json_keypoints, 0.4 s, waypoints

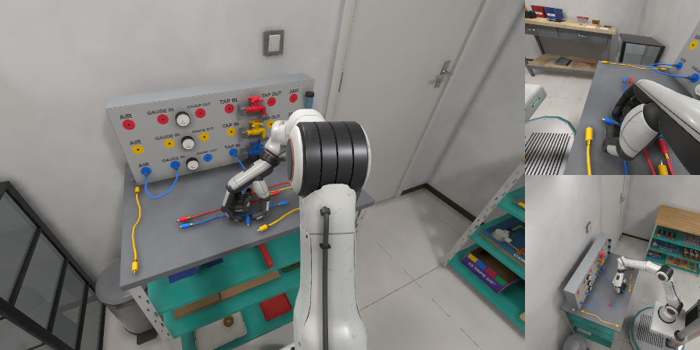R 503 -37 0, -44 14 -89, 30 95 0, 11, tips 24 43 155, 24 90 157, 9 62 105, -14 57 93, -30 55 85. Base. Head -23 38. Camera 21 122 586, 72 -31 -62, -40 -92 0
{"arm": {"points": [555.5, -53.9, 106.6, 498.3, -52.4, 0.0, 507.6, -22.4, 0.0], "thumb": [24.1, 43.3, 154.8], "index": [24.5, 90.5, 157.0], "middle": [9.1, 61.5, 105.2], "ring": [-14.0, 57.4, 93.5], "little": [-30.2, 55.1, 84.7]}, "base": [0.0, 0.0, 0.000], "head": [-0.409, 0.672]}

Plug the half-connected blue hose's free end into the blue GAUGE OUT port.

{"arm": {"points": [555.6, -55.0, 102.2, 498.6, -53.5, -4.6, 507.9, -23.7, -4.5], "thumb": [23.8, 43.6, 154.7], "index": [24.3, 90.1, 156.8], "middle": [8.9, 62.1, 105.0], "ring": [-14.2, 57.5, 93.2], "little": [-29.8, 55.0, 84.5]}, "base": [0.1, 0.0, 0.000]}
